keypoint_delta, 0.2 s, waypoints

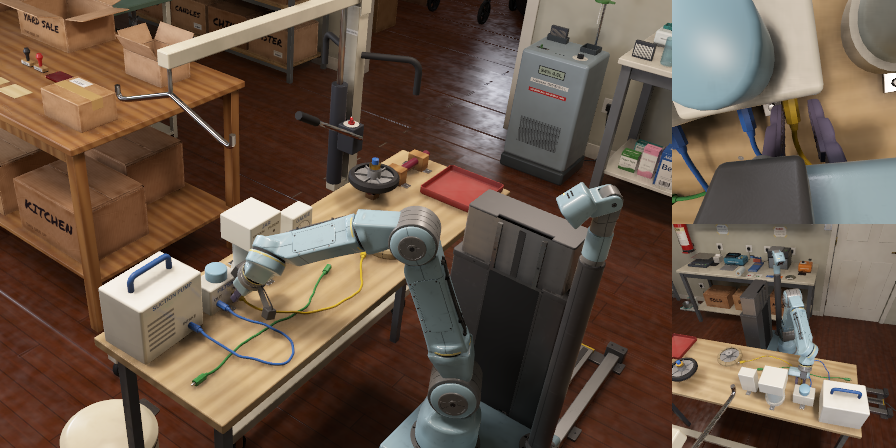R -168 1139 1434, -40 85 33, 62 -1 78, 24. Base. Camera 1174, 3 54 84, 100 -6 0

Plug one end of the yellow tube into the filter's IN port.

R501498499500500500500500500 B500500500
